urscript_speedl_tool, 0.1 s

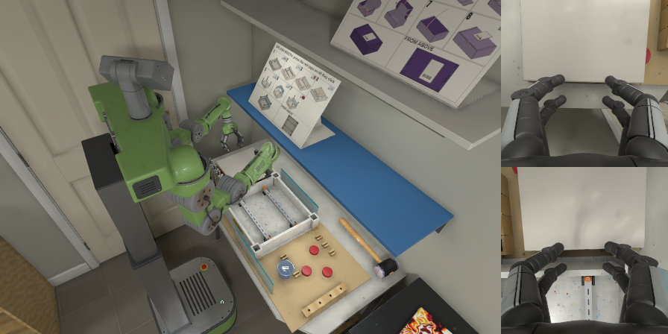R 43 1143 1098, -18 93 31, 86 0 51, 60, tips 18 -38 146, 18 38 147, -18 38 147, -18 -38 146. L -101 1144 1337, 18 93 -31, -86 0 -51, 60, tips 18 38 147, 18 -38 147, -18 -38 147, -18 38 147. Base. Camera 1240, 0 70 71, 100 0 0

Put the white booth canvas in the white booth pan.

speedl(in_tool([-0.001, 0.001, 0.085, 0.00, 0.00, 0.00]), a=5) # right
rq_move(134) # right
set_thumb([0.000, 0.000, 0.000]) # right
set_index([0.000, 0.000, 0.000]) # right
set_middle([0.000, 0.000, 0.000]) # right
set_ring([0.000, 0.000, 0.000]) # right
speedl(in_tool([0.006, -0.010, 0.078, 0.00, 0.00, 0.00]), a=5) # left
rq_move(134) # left
set_thumb([0.000, 0.000, 0.000]) # left
set_index([0.000, 0.000, 0.000]) # left
set_middle([0.000, 0.000, 0.000]) # left
set_ring([0.000, 0.000, 0.000]) # left
set_base([0.000, 0.000, 0.00])
